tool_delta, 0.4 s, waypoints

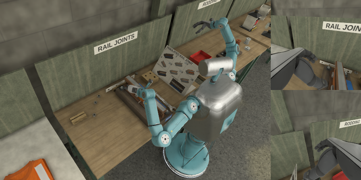R 589 848 1517, -71 71 0, 0 0 100, 83, tips 15 -2 124, 24 96 125, 6 96 125. L 76 1026 955, 12 71 70, 98 0 -17, 72, tips 16 -3 124, 23 -90 126, 6 -90 126. Base. Camera 1329, 6 74 67, 100 -8 0

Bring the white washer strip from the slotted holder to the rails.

R500499500500500499499t500500500m500500500 L499499500500500500499t500500500i500500500m500499500 B499554525
